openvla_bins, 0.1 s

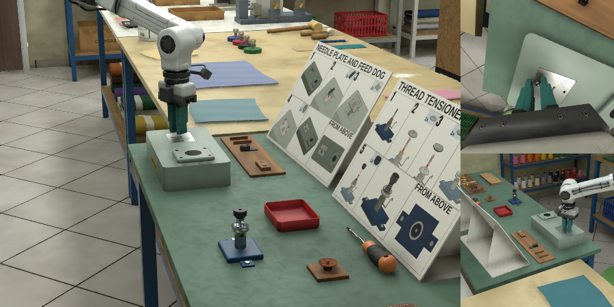R -135 -66 1983, 1 95 32, 71 22 -67, 17. Camera 638, -1 -95 -32

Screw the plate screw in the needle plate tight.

128 128 128 127 85 114 45
